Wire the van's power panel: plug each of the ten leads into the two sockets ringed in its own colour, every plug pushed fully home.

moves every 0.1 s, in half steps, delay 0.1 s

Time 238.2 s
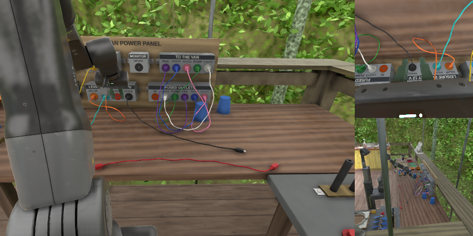C529 R442574422490583555402500482024e454471315

R496456405498460500500
R494456404498458500500
R495456402498458500500
R495458402498460500500
R495460402498460500500
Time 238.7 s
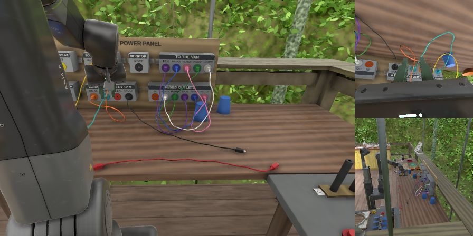C529 R441563396472584547414501448024e462468287

R495460400498458500500
R497464403498460500500
R497476431498472500500
R498488471498486500500
hold
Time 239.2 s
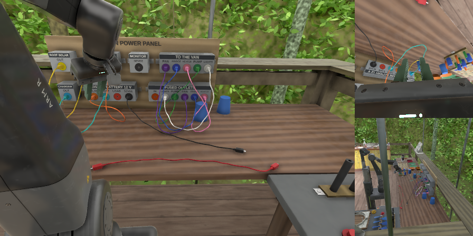C529 R441556376461584537432501427024e466471268

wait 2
R500500500
hold
R500500502
hold
R500502502
